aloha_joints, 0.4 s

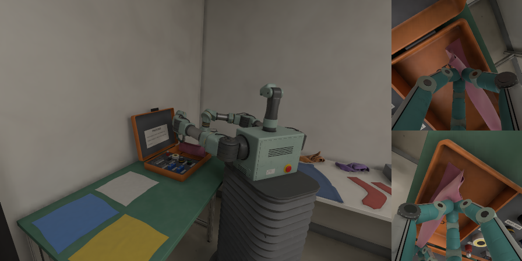R joints 95 -6 -86 60 -125 107 82, 572 110 125, 10 9 -99, -64 77 0, 1, tips 0 -13 143, 4 -2 147, -5 -5 146. L joints 97 24 -100 47 -104 86 -53, 716 231 109, 24 -13 -96, 62 -74 26, 2, tips 0 17 144, 6 2 146, -4 2 146. Torso joints 331. Base. Camera -626 653 622, 89 -36 -28, -36 -93 4
[1.690, 0.420, -1.750, 0.819, -1.812, 1.506, -0.918, 0.01, 0.000, 0.017, 0.144, 0.006, 0.002, 0.146, -0.004, 0.002, 0.146, 1.651, -0.096, -1.504, 1.045, -2.186, 1.860, 1.428, 0.01, 0.000, -0.013, 0.143, 0.004, -0.002, 0.147, -0.005, -0.005, 0.146, 0.331, 0.000, 0.000, 0.000]

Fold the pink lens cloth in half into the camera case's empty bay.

[1.677, 0.472, -1.773, 0.902, -1.833, 1.501, -0.887, 0.15, 0.000, 0.002, 0.136, -0.023, 0.013, 0.124, 0.023, 0.013, 0.124, 1.602, -0.125, -1.489, 1.083, -2.240, 1.855, 1.492, 0.16, 0.000, -0.002, 0.136, -0.025, -0.014, 0.124, 0.024, -0.014, 0.124, 0.330, 0.000, 0.000, 0.000]
